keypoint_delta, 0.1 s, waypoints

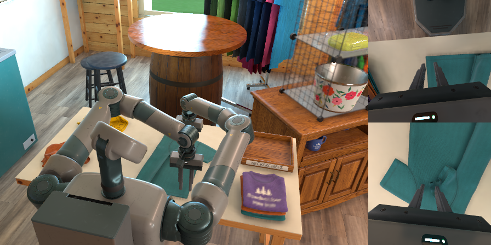R 42 1026 1334, -1 100 0, -97 -1 24, 35. L 30 1002 1032, 0 100 0, -99 0 16, 28. Base. Camera 1045, 1 55 83, 100 -2 0

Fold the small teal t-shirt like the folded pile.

R498501501489500502510500497 L500500500501500500500500500 B500500500
